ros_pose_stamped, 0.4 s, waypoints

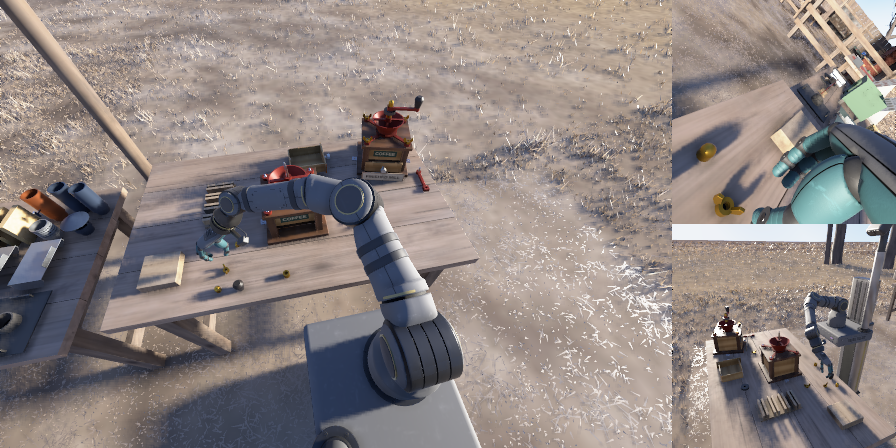R 431 410 870, -1 4 -100, -13 99 4, 30, tips 13 18 105, 17 61 105, 3 60 106. Base. Head -11 54. Camera 11 145 1525, 57 -12 -81, -20 -98 0
pose: {position: {x: 0.4310, y: 0.4104, z: 0.8696}, orientation: {x: 0.066, y: -0.998, z: -0.018, w: 0.003}}
gripper: {position: 0.0300}
thumb: {thumb_x: 0.0128, thumb_y: 0.0178, thumb_z: 0.1047}
index: {index_x: 0.0175, index_y: 0.0606, index_z: 0.1049}
middle: {middle_x: 0.0033, middle_y: 0.0603, middle_z: 0.1057}
base: {forward: 0.0000, left: 0.0000, turn_left: 0.000}
head: {pan: -0.200, tilt: 0.948}

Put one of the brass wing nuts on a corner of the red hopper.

pose: {position: {x: 0.4264, y: 0.4160, z: 0.8187}, orientation: {x: 0.155, y: -0.988, z: -0.016, w: 0.003}}
gripper: {position: 0.0299}
thumb: {thumb_x: 0.0130, thumb_y: 0.0178, thumb_z: 0.1048}
index: {index_x: 0.0174, index_y: 0.0608, index_z: 0.1050}
middle: {middle_x: 0.0041, middle_y: 0.0608, middle_z: 0.1050}
base: {forward: -0.0002, left: -0.0010, turn_left: 0.000}
head: {pan: -0.200, tilt: 0.945}
